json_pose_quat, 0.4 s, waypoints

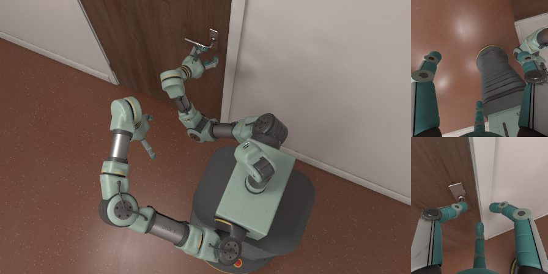R 389 -464 1090, -26 -86 -43, -70 48 -52, 46, tips 0 -34 146, 26 15 146, -25 15 146. L 453 -7 1211, 0 0 -100, 0 -100 0, 142, tips 0 82 147, 71 -41 147, -71 -41 147. Camera 66 294 2475, 13 -30 -95, -92 -40 0
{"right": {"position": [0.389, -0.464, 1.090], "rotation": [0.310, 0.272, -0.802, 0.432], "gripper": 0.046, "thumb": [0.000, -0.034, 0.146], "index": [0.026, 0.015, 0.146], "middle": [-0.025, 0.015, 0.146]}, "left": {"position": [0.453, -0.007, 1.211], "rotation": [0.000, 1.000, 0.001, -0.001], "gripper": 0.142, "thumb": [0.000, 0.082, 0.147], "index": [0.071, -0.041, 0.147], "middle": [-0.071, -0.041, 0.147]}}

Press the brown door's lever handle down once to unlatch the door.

{"right": {"position": [0.481, -0.491, 1.042], "rotation": [0.363, 0.335, -0.662, 0.564], "gripper": 0.055, "thumb": [0.000, -0.036, 0.147], "index": [0.031, 0.018, 0.146], "middle": [-0.031, 0.018, 0.146]}, "left": {"position": [0.453, -0.008, 1.211]}}
